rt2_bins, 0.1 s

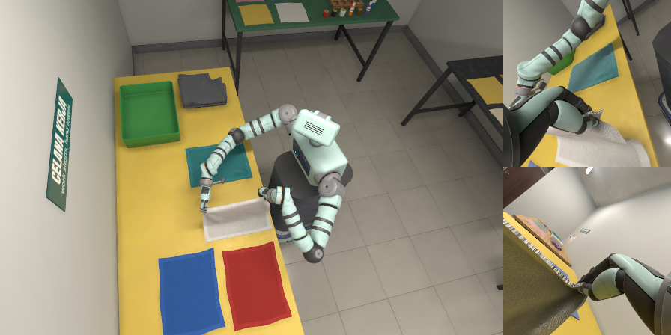R 672 75 175, 32 53 -78, 39 68 62, 0, tips 13 36 104, 19 41 105, 3 40 105. L 376 119 175, -2 6 -100, -44 90 6, 0, tips 16 -34 104, 18 -46 105, 4 -38 102. Base. Camera 776 601 1532, -26 -43 -87, -92 38 9

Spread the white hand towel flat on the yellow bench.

0 127 120 121 124 130 128 255 128 128 128 128 128 128 128 128 128 127 120 121 129 129 128 255 128 128 128 128 128 128 128 128 128 128 128 128
